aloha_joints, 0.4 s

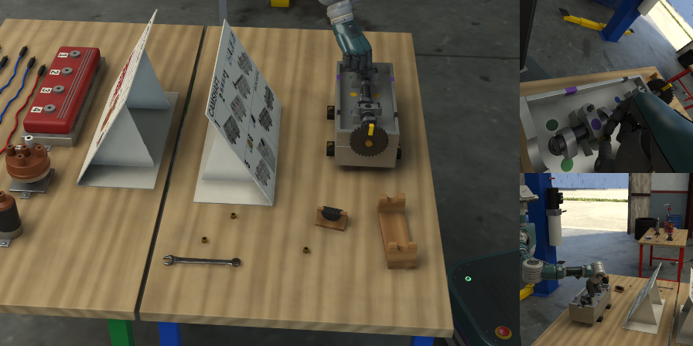R joints 69 63 -75 83 118 -84 -91, 491 -283 146, 0 0 -100, -26 96 0, 1, tips 17 34 106, 19 58 108, 7 44 71, -10 41 63, -21 40 57. Torso joints 751. Base. Camera 1232 1379 1308, -21 -74 -64, -96 28 0
[1.198, 1.100, -1.303, 1.440, 2.060, -1.462, -1.582, 0.01, 0.017, 0.034, 0.106, 0.019, 0.058, 0.108, 0.007, 0.044, 0.071, -0.010, 0.041, 0.063, -0.021, 0.040, 0.057, 0.751, 0.000, 0.000, 0.000]

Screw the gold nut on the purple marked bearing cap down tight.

[1.152, 1.195, -1.283, 1.554, 2.046, -1.251, -1.321, 0.00, 0.019, 0.052, 0.096, 0.022, 0.040, 0.096, 0.007, 0.044, 0.067, -0.010, 0.041, 0.059, -0.021, 0.040, 0.054, 0.751, 0.000, 0.000, 0.000]
